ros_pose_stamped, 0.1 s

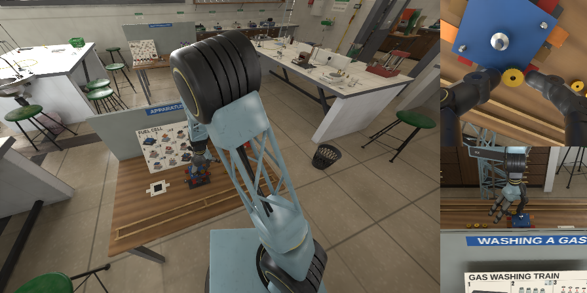R 532 289 893, 0 0 -100, 71 -70 0, 28, tips 0 -27 175, 30 116 164, 0 24 177, -30 116 164. Camera 20 201 1643, 69 -2 -73, -3 -100 0
pose: {position: {x: 0.5324, y: 0.2893, z: 0.8928}, orientation: {x: -0.923, y: -0.385, z: -0.002, w: 0.001}}
gripper: {position: 0.0281}
thumb: {thumb_x: 0.0000, thumb_y: -0.0272, thumb_z: 0.1748}
index: {index_x: 0.0303, index_y: 0.1163, index_z: 0.1641}
middle: {middle_x: 0.0000, middle_y: 0.0241, middle_z: 0.1772}
ring: {ring_x: -0.0303, ring_y: 0.1164, ring_z: 0.1638}

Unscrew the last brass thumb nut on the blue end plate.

pose: {position: {x: 0.5324, y: 0.2885, z: 0.8927}, orientation: {x: -0.986, y: -0.167, z: -0.002, w: 0.001}}
gripper: {position: 0.0262}
thumb: {thumb_x: 0.0000, thumb_y: -0.0242, thumb_z: 0.1759}
index: {index_x: 0.0303, index_y: 0.1245, index_z: 0.1571}
middle: {middle_x: 0.0000, middle_y: 0.0221, middle_z: 0.1782}
ring: {ring_x: -0.0303, ring_y: 0.1244, ring_z: 0.1567}
